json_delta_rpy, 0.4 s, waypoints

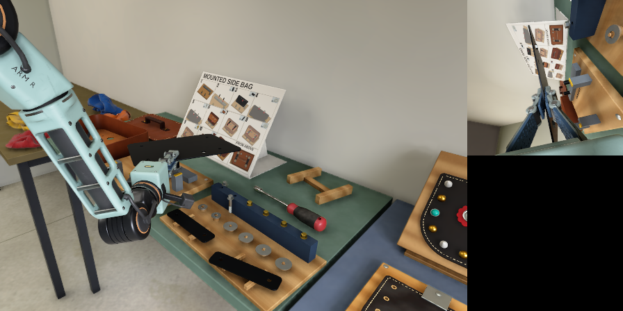R 517 466 140, 49 87 -2, 1 -3 -100, 3. Base. Camera 375 -255 477, 36 84 -41, 92 -39 2

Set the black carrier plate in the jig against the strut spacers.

{"arm": {"position": {"x": -55.5, "y": 27.3, "z": -3.1}, "rotation": {"roll": 1.1, "pitch": -1.2, "yaw": 14.0}, "grip": 0.00}, "base": {"forward": 0.2, "left": 0.3, "turn_left": 0.0}}
